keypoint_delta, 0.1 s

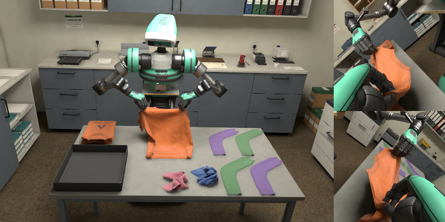R -141 814 1699, 17 98 -1, 98 -17 -4, 0, tips 16 46 121, 22 59 125, 4 58 124, -12 54 122, -28 56 109. L 137 814 1722, -18 98 0, 98 18 -4, 0, tips 15 -43 123, 21 -58 126, 4 -56 125, -13 -51 122, -28 -52 109. Base. Camera 1012, 1 44 90, 100 -3 0

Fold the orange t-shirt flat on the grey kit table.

R500475488500501500500501500t503520490i498483493m500494498r500500500l500500500 L501475488500501499500501499t503474487i499519493m500507496r500501500l500500500 B500500500
